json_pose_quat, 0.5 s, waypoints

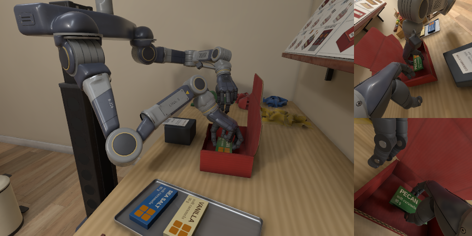R 508 -55 46, 0 0 -100, 100 3 0, 50, tips 15 15 125, 24 80 126, 6 79 125, -11 43 56, -22 42 51. L 479 100 135, 0 0 -100, -33 94 0, 59, tips 15 -10 124, 23 -84 125, 6 -84 125, -9 -41 66, -21 -39 60. Base. Camera 525 -714 378, -27 90 -34, 96 28 -1
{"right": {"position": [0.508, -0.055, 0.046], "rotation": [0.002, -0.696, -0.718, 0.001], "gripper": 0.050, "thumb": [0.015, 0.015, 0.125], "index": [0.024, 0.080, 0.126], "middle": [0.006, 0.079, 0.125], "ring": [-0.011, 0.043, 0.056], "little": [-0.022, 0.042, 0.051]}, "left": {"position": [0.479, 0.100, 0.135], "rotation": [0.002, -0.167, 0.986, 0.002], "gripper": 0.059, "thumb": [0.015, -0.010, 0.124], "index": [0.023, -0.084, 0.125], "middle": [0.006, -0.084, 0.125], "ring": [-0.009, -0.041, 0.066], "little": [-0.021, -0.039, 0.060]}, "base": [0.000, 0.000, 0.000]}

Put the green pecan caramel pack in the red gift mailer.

{"right": {"position": [0.508, -0.055, 0.018], "rotation": [0.002, -0.696, -0.718, -0.001], "gripper": 0.035, "thumb": [0.016, 0.032, 0.122], "index": [0.023, 0.070, 0.125], "middle": [0.006, 0.070, 0.123], "ring": [-0.011, 0.043, 0.055], "little": [-0.022, 0.041, 0.051]}, "left": {"middle": [0.007, -0.084, 0.125]}}
